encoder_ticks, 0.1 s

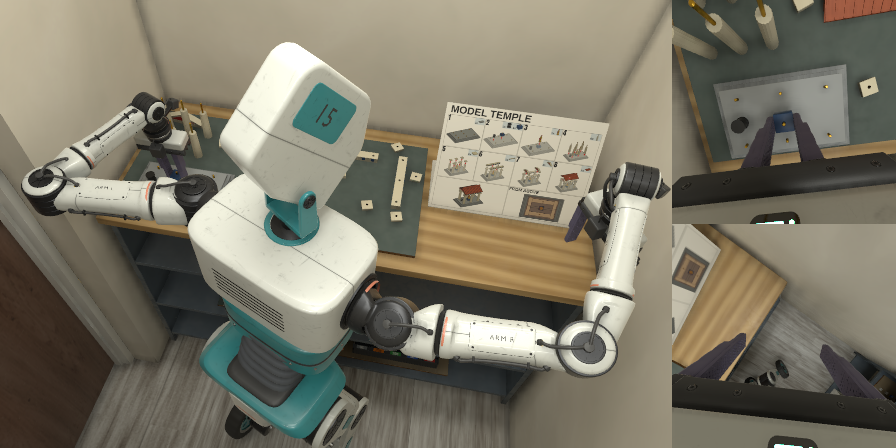R joints 124 70 -100 84 -85 111 -127, 441 -492 1119, 7 -6 -100, -64 -76 0, 128. L joints 87 126 -85 125 90 -86 23, 210 540 943, 10 4 -99, 41 -91 0, 31. Torso joints 360. Base. Camera -369 -391 2030, 51 34 -79, 57 -82 2
3464,2847,915,3004,1077,3308,604,128,3043,3478,1075,3467,3076,1074,2314,31,360,0,0,2048

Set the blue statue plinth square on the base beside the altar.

3464,2848,915,3004,1077,3308,604,128,3042,3481,1071,3468,3073,1078,2312,20,360,0,0,2048
